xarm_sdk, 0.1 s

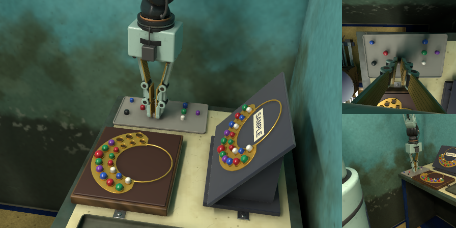R 765 459 31, 0 0 -100, 99 -13 0, 10. Camera 933 -467 639, -11 83 -55, 99 15 3
arm.set_servo_cartesian([765.1, 458.6, 31.3, 180.0, 0.2, 82.6])
arm.set_gripper_position(49)

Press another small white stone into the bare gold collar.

arm.set_servo_cartesian([765.0, 458.6, 46.3, 179.9, 0.1, 82.6])
arm.set_gripper_position(1)
